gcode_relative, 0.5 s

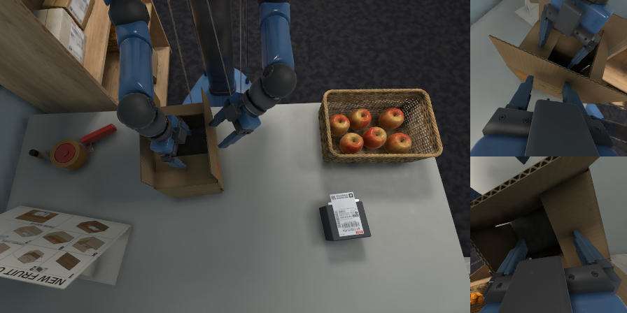R 550 -67 205, 4 22 -98, 99 -14 1, 94. L 525 44 248, 25 -66 -70, -93 -36 1, 60. Base. Camera 792 99 879, -30 -2 -95, 3 100 -3

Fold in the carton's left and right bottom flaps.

T1 G91 G1 X-3.3 Y-9.0 Z61.0 A3.8 B-2.4 C-7.7 S54.0
T2 G91 G1 X-1.8 Y-9.8 Z-30.6 A0.0 B0.0 C0.0 S60.4
